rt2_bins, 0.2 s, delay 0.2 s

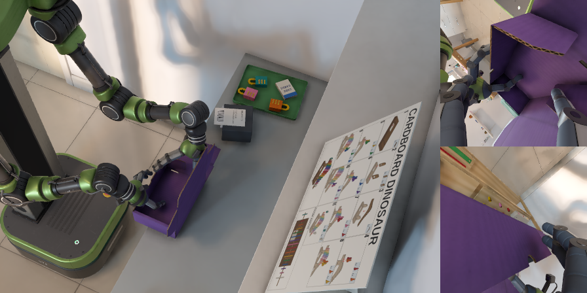R 503 5 814, 19 65 -73, -79 55 28, 94, tips 0 -56 145, 12 55 147, -12 55 147. L 557 58 868, -28 -71 -64, 77 23 -60, 126, tips 0 73 146, 12 -74 147, -12 -74 147. Base. Camera 998 -696 2471, -18 49 -85, 91 40 4

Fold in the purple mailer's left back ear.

0 128 128 128 128 128 128 31 128 128 128 128 128 128 128 128 128 128 128 128 128 128 128 0 128 129 127 128 128 128 128 128 128 128 128 128
